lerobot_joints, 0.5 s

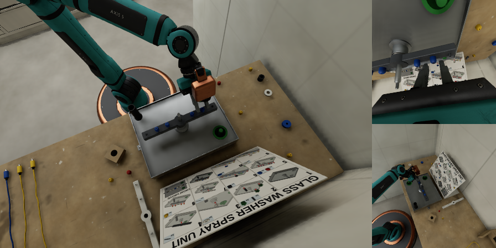R joints -51 -18 122 -36 51 61, 458 330 135, 64 7 -77, -11 99 0, 27. Camera 725 220 712, -36 6 -93, 29 95 -6
{"j1.pos": -51.1, "j2.pos": -17.8, "j3.pos": 122.2, "j4.pos": -35.8, "j5.pos": 50.8, "j6.pos": 61.5, "grip.pos": 24}

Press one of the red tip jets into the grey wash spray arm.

{"j1.pos": -40.4, "j2.pos": -19.7, "j3.pos": 114.9, "j4.pos": -21.4, "j5.pos": 59.0, "j6.pos": 42.1, "grip.pos": 29}
